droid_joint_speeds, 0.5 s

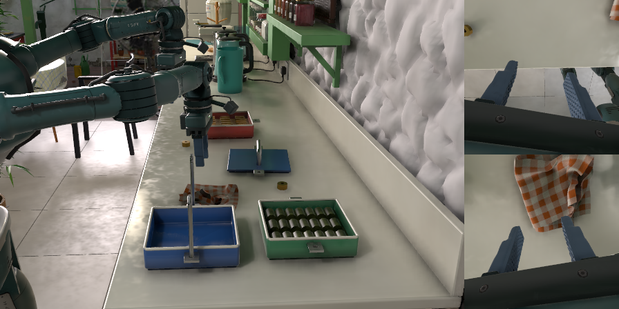R joints 94 -4 -96 58 -86 87 -98, 525 64 100, 4 -2 -100, -34 -94 0, 50. L joints 107 50 -92 92 -79 100 -161, 484 268 212, 0 0 -100, -41 -91 0, 60. Torso joints 507. Base. Camera 329 -1102 534, 21 92 -34, 97 -23 0

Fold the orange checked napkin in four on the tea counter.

[-0.06, -0.09, -0.04, -0.16, -0.03, -0.01, -0.08, 0.66, 0.00, 0.00, 0.00, 0.00, 0.00, 0.00, 0.00, 0.45, 0.000, 0.000, 0.000, 0.000]
